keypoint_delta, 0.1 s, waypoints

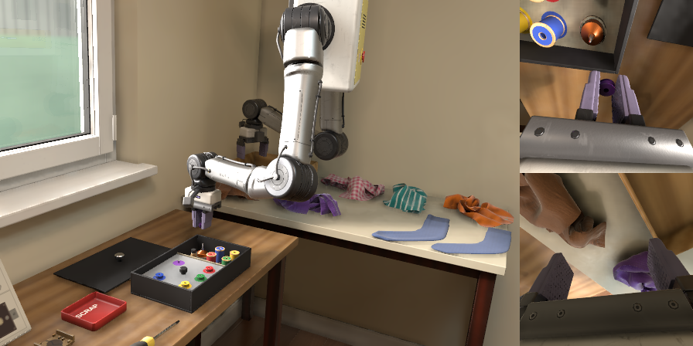R -3 440 1904, -1 100 0, 79 1 61, 94. L -136 540 1409, 0 100 0, -88 0 47, 19. Base. Camera 638, 2 26 97, 100 -6 0

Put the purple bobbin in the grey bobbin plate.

R501501499497498500496500501 L473499408518501491483501506 B500500500
